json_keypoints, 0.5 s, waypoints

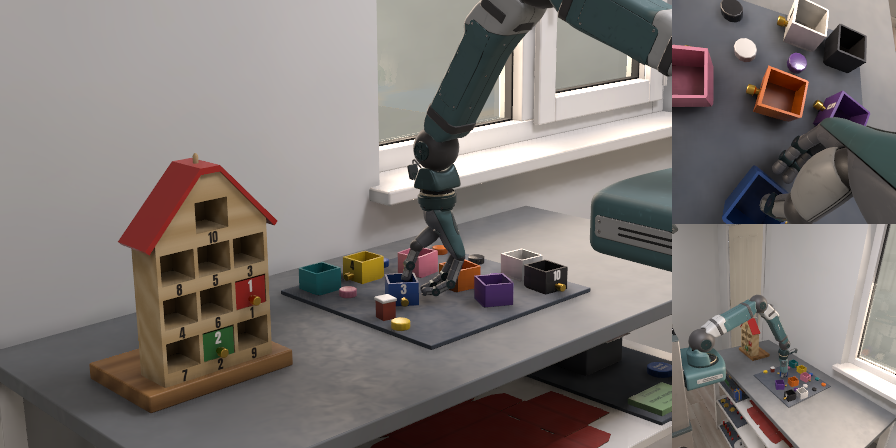R 607 63 43, 33 49 -81, -48 -65 -59, 25, tips 15 26 124, 21 66 125, 4 65 125. Base. Camera -755 1270 638, 77 -58 -26, -61 -79 -3
{"arm": {"points": [567.0, 4.9, 140.3, 617.7, 78.0, 56.7, 596.4, 48.9, 30.2], "thumb": [15.2, 26.0, 124.2], "index": [21.5, 65.9, 125.5], "middle": [3.9, 65.5, 125.0]}, "base": [0.0, 0.0, 0.000]}

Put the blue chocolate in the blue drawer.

{"arm": {"points": [599.2, -19.5, 173.1, 644.1, 69.8, 100.6, 632.6, 26.6, 63.5], "thumb": [15.2, 20.0, 124.2], "index": [21.5, 72.9, 125.5], "middle": [3.9, 73.5, 125.0]}, "base": [0.1, 0.0, 0.000]}
